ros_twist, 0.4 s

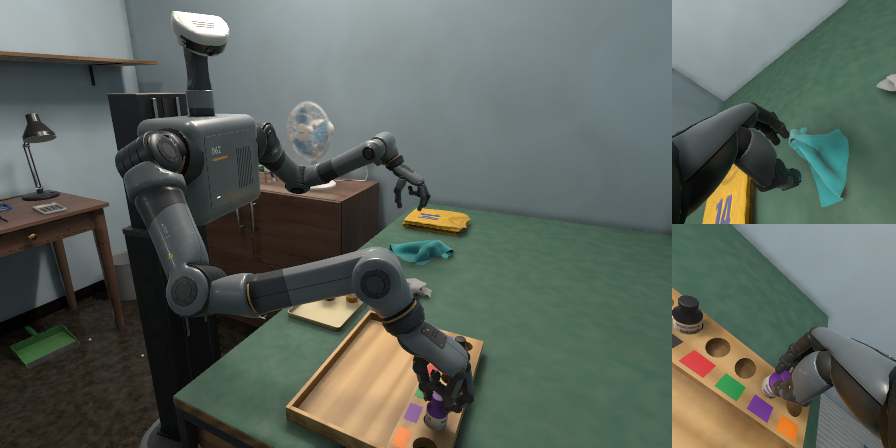R 693 -324 76, 0 0 -100, 100 -10 0, 12, tips 17 32 123, 24 58 124, 6 63 125, -14 43 57. L 520 417 170, 0 0 -100, -100 0 0, 50, tips 17 -13 123, 27 -80 125, 6 -80 124, -13 -40 66. Base. Camera 706 -849 536, -32 89 -33, 94 33 0

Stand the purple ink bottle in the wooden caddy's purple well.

right_twist: {linear: {x: 0.000, y: -0.001, z: -0.006}, angular: {x: 0.00, y: 0.00, z: 0.00}}
right_gripper: {position: 0.014}
right_thumb: {thumb_x: 0.000, thumb_y: -0.019, thumb_z: 0.004}
right_index: {index_x: 0.000, index_y: 0.007, index_z: 0.001}
right_middle: {middle_x: 0.000, middle_y: 0.014, middle_z: 0.005}
right_ring: {ring_x: 0.000, ring_y: 0.000, ring_z: 0.000}
left_twist: {linear: {x: 0.000, y: 0.000, z: 0.000}, angular: {x: 0.00, y: 0.00, z: 0.00}}
left_gripper: {position: 0.051}
left_thumb: {thumb_x: 0.000, thumb_y: 0.000, thumb_z: 0.000}
left_index: {index_x: 0.000, index_y: 0.000, index_z: 0.000}
left_middle: {middle_x: 0.000, middle_y: 0.000, middle_z: 0.000}
left_ring: {ring_x: 0.000, ring_y: 0.000, ring_z: 0.000}
cmd_vel: {linear: {x: 0.000, y: 0.000}, angular: {z: 0.000}}
